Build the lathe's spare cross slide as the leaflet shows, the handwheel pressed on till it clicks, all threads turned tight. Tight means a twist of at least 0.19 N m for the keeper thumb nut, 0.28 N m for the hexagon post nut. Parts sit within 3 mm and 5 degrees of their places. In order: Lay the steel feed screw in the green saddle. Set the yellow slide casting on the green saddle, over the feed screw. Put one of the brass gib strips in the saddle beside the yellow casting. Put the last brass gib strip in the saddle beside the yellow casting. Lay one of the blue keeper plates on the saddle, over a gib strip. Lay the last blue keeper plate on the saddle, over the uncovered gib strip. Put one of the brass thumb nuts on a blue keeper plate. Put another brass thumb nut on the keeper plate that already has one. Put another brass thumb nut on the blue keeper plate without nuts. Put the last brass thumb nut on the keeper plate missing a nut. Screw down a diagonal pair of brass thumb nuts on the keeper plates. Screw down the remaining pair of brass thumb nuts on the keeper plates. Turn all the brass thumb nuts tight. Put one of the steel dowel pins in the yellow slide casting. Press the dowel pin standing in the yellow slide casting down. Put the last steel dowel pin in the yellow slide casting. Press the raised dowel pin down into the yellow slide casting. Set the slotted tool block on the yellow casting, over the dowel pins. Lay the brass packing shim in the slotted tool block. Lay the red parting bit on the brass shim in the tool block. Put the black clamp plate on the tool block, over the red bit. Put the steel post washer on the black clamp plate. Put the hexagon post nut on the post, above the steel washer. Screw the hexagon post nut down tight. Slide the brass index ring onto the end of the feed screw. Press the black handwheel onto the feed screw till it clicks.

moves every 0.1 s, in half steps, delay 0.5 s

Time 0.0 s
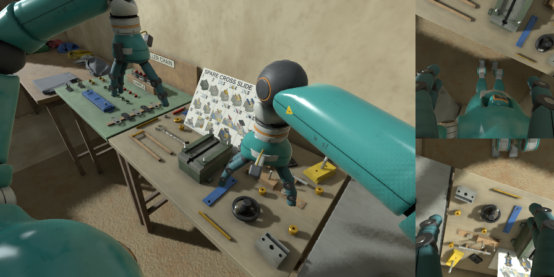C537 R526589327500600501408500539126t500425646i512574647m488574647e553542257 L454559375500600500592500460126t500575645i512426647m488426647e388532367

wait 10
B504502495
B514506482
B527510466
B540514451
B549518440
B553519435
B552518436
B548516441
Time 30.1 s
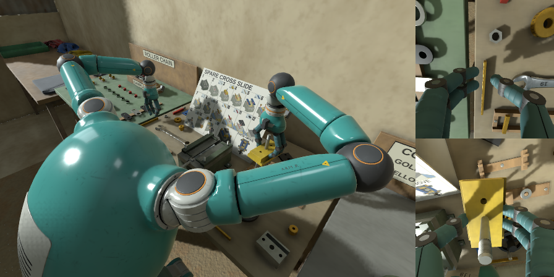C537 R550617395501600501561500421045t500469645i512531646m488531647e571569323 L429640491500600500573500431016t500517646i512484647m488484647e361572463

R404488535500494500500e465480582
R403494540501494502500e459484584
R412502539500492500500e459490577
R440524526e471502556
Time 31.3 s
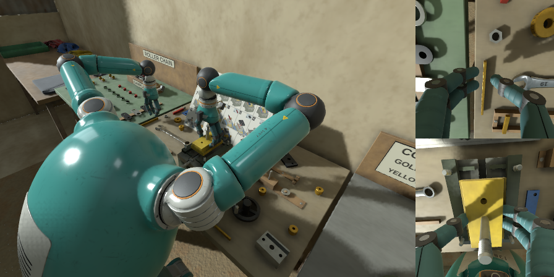C537 R500620411500600501571500430045t500469645i512531646m488531647e557563362 L429640491500600500572500431016t500517646i512484647m488484647e361572463

R497502500497498500500
R497502500
R499502498
R500502500
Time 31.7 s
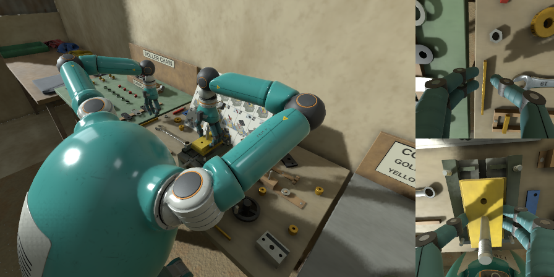C537 R500620411500600501571501430045t500469645i512531646m488531647e557563362 L429640491500600500572500431016t500517646i512484647m488484647e361572463

R500502500
R500502500
R499502498
R499502498
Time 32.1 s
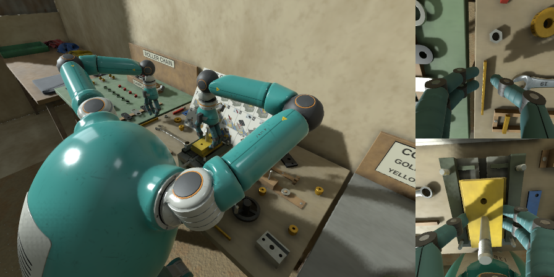C537 R500623411500600500572500431045t500469645i512531646m488531647e557564363 L429640491500600500573500431016t500517646i512484647m488484647e361572463

R499500498
R500502500e498498501
Re498498501
hold
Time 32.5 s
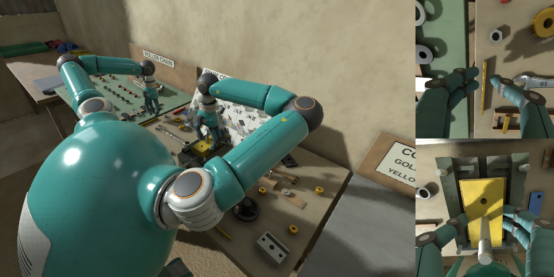C537 R500625411500600500572500431045t500469645i512531646m488531647e557566364 L429640491500600500572500431016t500517646i512484647m488484647e361572463

hold
hold
R500492500
hold
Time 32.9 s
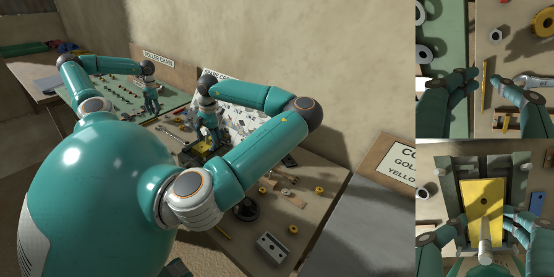C537 R500626411500600500572500431045t500469645i512531646m488531647e557566364 L429640491500600500572500431016t500517646i512484647m488484647e361572463

hold
hold
R500492500
hold
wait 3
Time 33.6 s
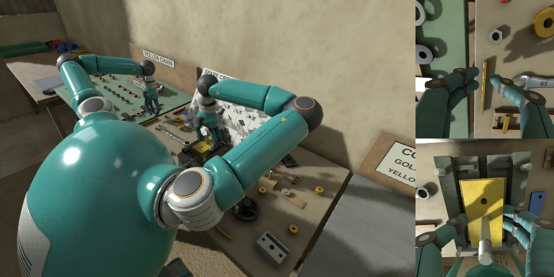C537 R500626411500600500572500431045t500469645i512531646m488531647e557566364 L429640491500600500572500431016t500517646i512484647m488484647e361572463

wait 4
R499500498t500525492i500480495m500480495
Rt500502500i500498500m500498500
Rt500499500i500501500m500501500
Rt500498500i500502500m500502500
Rt500497500i500503500m500503500
Rt500494500i500507500m500507500
Rt500493500
Rt500495500
hold
hold
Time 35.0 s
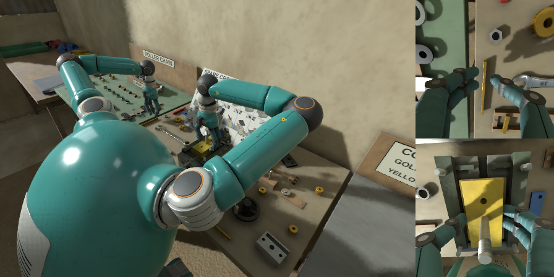C537 R500626411500600500572500431050t500466645i512533647m488533647e557566364 L429640491500600500573500431016t500517646i512484647m488484647e361572463

hold
hold
R500488500 L498520497
R500474500 L494540495
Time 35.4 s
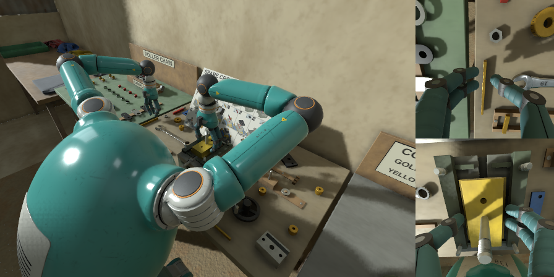C537 R500626411500600500572500431063t500459645i512540647m488540647e557566364 L429640491500600500572500431016t500517646i512484647m488484647e361572463

R500466500 L495542496
R500466500 L499534498
R500480500 L500520500
Lm500499500
R501500502
hold
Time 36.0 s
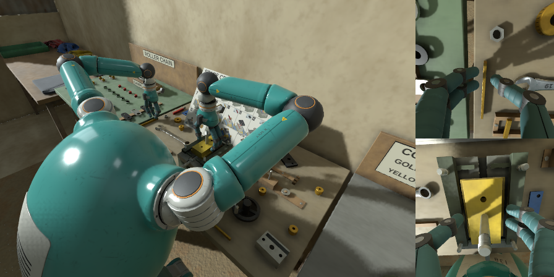C537 R500623411500600500572500431064t500459645i512540647m488540647e557565363 L428644490500600500572500431016t500517646i512484647m488484647e361572463

hold
Lt500501501
hold
R501500504 Li500500501m500499501
Lt500502501
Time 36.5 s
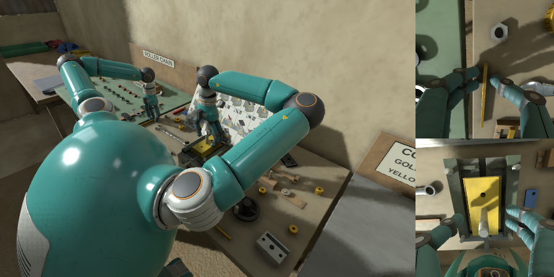C537 R500619411500600500572500431064t500459645i512540647m488540647e557563363 L428648490500600500572500431016t500517645i512483646m488484646e361573463

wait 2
L500504500m500498501
L500498500
L505498504500500500500
L507498507m500499500
L506502505t500499500
L501504502m500501499
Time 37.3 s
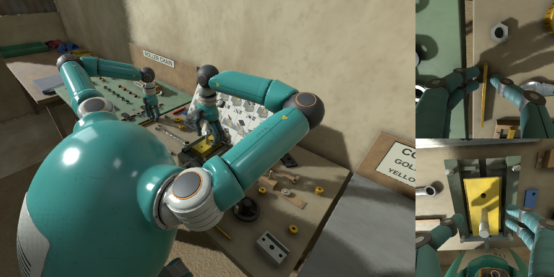C537 R500619411500600500572500431064t500459645i512540647m488540647e556563363 L428648490500600500572500431016t500517645i512484646m488484646e361573463

L500504500
hold
Lt500499499i500500499
hold
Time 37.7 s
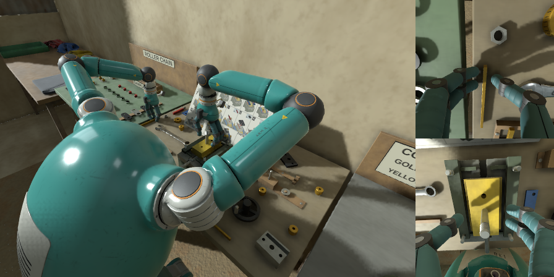C537 R500619411500600500572500431064t500459645i512540647m488540647e556563363 L429647491500600500572500431018t500519646i512483647m488483647e362572464

Lt500494499i500505499m500503500
Lt500495500i500504500m500504500
hold
Lt500496500i500504500m500504500
Lt500495500i500504500m500504500
Li500504500m500504500
Lt500495500i500504500m500504500
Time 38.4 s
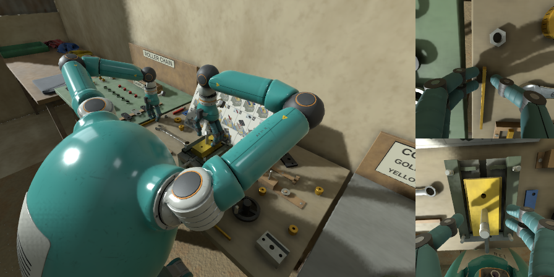C537 R500619411500600500572500431064t500459645i512540647m488540647e556563363 L430648491500600500572500431016t500517645i512484646m488484646e362572464

Lt500500499i500505500m500505500
Lt500496498i500502499m500503499
Lt500488494i500508496m500508496
Lt500480490i500512494m500512494
